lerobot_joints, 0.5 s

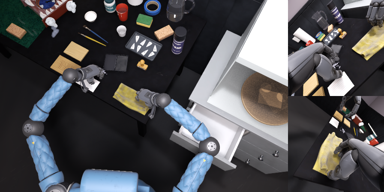R joints 114 32 -87 88 94 -58 0, 664 -65 244, 0 0 -100, 54 84 0, 60, tips 17 8 123, 27 85 125, 6 85 124, -16 85 121. L joints 117 38 -82 72 92 -67 0, 745 212 306, 0 0 -100, -82 58 0, 33, tips 17 -22 123, 26 -71 125, 6 -71 125, -15 -71 121. Torso joints 120. Camera 219 -129 1598, 34 5 -94, 13 -99 -1
{"right_j1.pos": 113.6, "right_j2.pos": 31.6, "right_j3.pos": -87.4, "right_j4.pos": 88.2, "right_j5.pos": 93.9, "right_j6.pos": -57.9, "right_j7.pos": -0.2, "right_grip.pos": 63, "right_thumb_x.pos": 17.0, "right_thumb_y.pos": 8.1, "right_thumb_z.pos": 123.4, "right_index_x.pos": 27.0, "right_index_y.pos": 84.9, "right_index_z.pos": 125.0, "right_middle_x.pos": 5.6, "right_middle_y.pos": 85.2, "right_middle_z.pos": 124.5, "right_ring_x.pos": -16.0, "right_ring_y.pos": 85.4, "right_ring_z.pos": 120.7, "left_j1.pos": 116.9, "left_j2.pos": 37.7, "left_j3.pos": -81.8, "left_j4.pos": 71.8, "left_j5.pos": 92.1, "left_j6.pos": -67.2, "left_j7.pos": -0.5, "left_grip.pos": 34, "left_thumb_x.pos": 16.7, "left_thumb_y.pos": -22.4, "left_thumb_z.pos": 123.5, "left_index_x.pos": 25.7, "left_index_y.pos": -71.3, "left_index_z.pos": 124.8, "left_middle_x.pos": 5.6, "left_middle_y.pos": -71.5, "left_middle_z.pos": 124.5, "left_ring_x.pos": -14.7, "left_ring_y.pos": -71.2, "left_ring_z.pos": 121.2, "t1.pos": 119.9}

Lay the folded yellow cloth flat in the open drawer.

{"right_j1.pos": 111.7, "right_j2.pos": 30.0, "right_j3.pos": -84.6, "right_j4.pos": 83.2, "right_j5.pos": 99.6, "right_j6.pos": -60.4, "right_j7.pos": -13.3, "right_grip.pos": 63, "right_thumb_x.pos": 17.0, "right_thumb_y.pos": 8.2, "right_thumb_z.pos": 123.4, "right_index_x.pos": 27.0, "right_index_y.pos": 84.8, "right_index_z.pos": 125.1, "right_middle_x.pos": 5.6, "right_middle_y.pos": 85.2, "right_middle_z.pos": 124.4, "right_ring_x.pos": -16.1, "right_ring_y.pos": 85.5, "right_ring_z.pos": 120.7, "left_j1.pos": 116.9, "left_j2.pos": 37.7, "left_j3.pos": -81.8, "left_j4.pos": 71.8, "left_j5.pos": 92.1, "left_j6.pos": -67.2, "left_j7.pos": -0.4, "left_grip.pos": 34, "left_thumb_x.pos": 16.8, "left_thumb_y.pos": -22.5, "left_thumb_z.pos": 123.5, "left_index_x.pos": 26.1, "left_index_y.pos": -71.3, "left_index_z.pos": 124.2, "left_middle_x.pos": 5.6, "left_middle_y.pos": -71.3, "left_middle_z.pos": 124.0, "left_ring_x.pos": -15.1, "left_ring_y.pos": -71.2, "left_ring_z.pos": 121.1, "t1.pos": 119.9}
